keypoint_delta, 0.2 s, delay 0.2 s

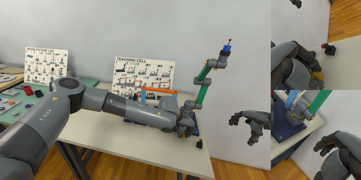R 435 419 327, 0 100 1, -1 -1 100, 78, tips 17 0 123, 28 94 125, 6 94 124, -13 40 66. L 232 512 380, 0 100 0, -96 0 -29, 16, tips 16 -30 123, 25 -62 124, 6 -63 124, -13 -41 58. Base. Head 17 33. Camera 551, 0 55 84, 100 0 0

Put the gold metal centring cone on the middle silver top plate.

R499499500501500495501500504t500500500i500500500m500500500r500500500 L424444540514499508487499490t502483494i499510497m500510496r500500499 B500500500 E499501
